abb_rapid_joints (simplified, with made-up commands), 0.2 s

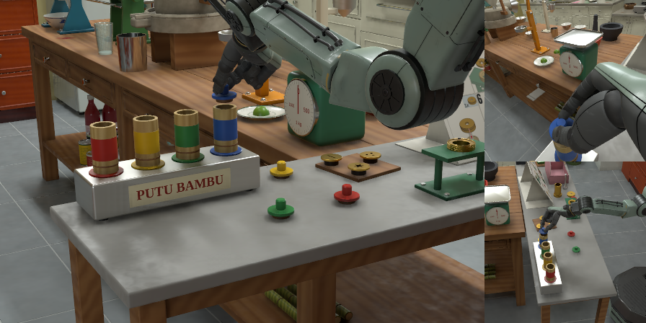R joints 13 24 85 -30 -65 92, 767 -236 203, 65 2 -76, 3 -100 0, 5, tips 19 38 148, 21 69 150, 8 55 76, -13 52 67. Torso joints 735. Camera -219 866 520, 62 -72 -30, -76 -65 -2
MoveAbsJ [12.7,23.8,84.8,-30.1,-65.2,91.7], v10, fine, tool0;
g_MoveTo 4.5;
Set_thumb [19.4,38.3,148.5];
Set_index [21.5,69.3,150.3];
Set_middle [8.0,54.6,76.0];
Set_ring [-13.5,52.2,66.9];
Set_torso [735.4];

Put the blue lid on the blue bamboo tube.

MoveAbsJ [13.2,24.2,83.9,-28.6,-65.6,91.3], v40, fine, tool0;
g_MoveTo 0.0;
Set_thumb [21.4,53.5,144.3];
Set_index [23.6,54.2,145.1];
Set_middle [8.0,54.1,76.1];
Set_ring [-13.4,52.2,66.8];
